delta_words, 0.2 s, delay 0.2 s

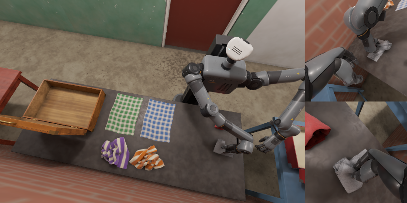R 615 1198 109, -61 79 3, 79 62 -3, 2, tips 16 33 124, 24 51 125, 6 52 126, -13 49 122. L 811 1066 123, 0 100 0, 65 0 76, 36, tips 17 -21 124, 26 -73 125, 6 -73 124, -15 -73 121. Base. Camera 1999, 2 92 39, 100 -3 0

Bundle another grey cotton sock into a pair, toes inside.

R right 8 down 2 near 3 tipright 3 close 2t507545476i498473485m500486492r501499499 L right 0 close 1t500500500i500499500m500500500r500500501 B500500500
